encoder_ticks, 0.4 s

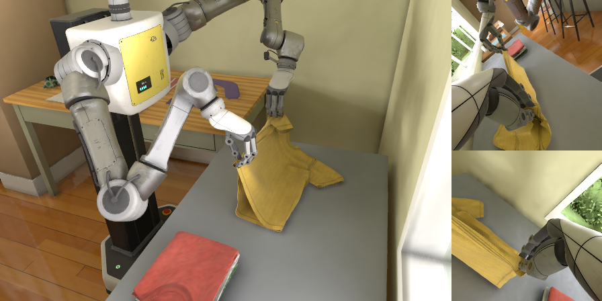R joints 33 33 -28 139 27 -116 53, 537 -183 192, 0 0 -100, 100 6 0, 0, tips 18 45 133, 25 60 136, 7 59 135, -11 53 131. L joints 98 71 -105 125 120 -31 -38, 517 154 175, 0 0 -100, 0 100 0, 0, tips 18 -45 133, 24 -61 135, 6 -62 135, -11 -57 132. Torso joints 698. Base. Camera 861 -892 700, -39 75 -53, 90 43 -5
2424,2421,1733,3634,2355,730,2649,0,18,45,133,25,60,136,7,59,135,-11,53,131,3167,2852,859,3473,3409,1690,1620,0,18,-45,133,24,-61,135,6,-62,135,-11,-57,132,698,0,0,2048

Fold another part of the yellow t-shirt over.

2453,2446,1727,3622,2391,743,2673,0,19,56,129,23,51,132,6,55,134,-11,54,131,3173,2852,878,3455,3434,1665,1609,0,18,-53,129,23,-54,133,6,-58,133,-11,-56,132,698,0,0,2048
